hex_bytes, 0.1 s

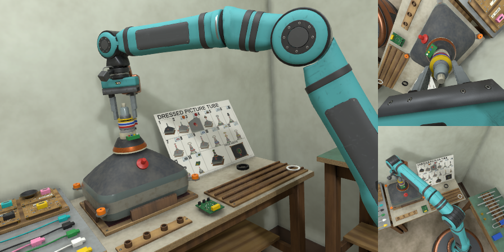R -224 130 926, 0 100 1, -100 0 8, 52. Camera 433, -2 20 98, 99 10 0

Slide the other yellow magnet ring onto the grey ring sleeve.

8008008008008008009A1
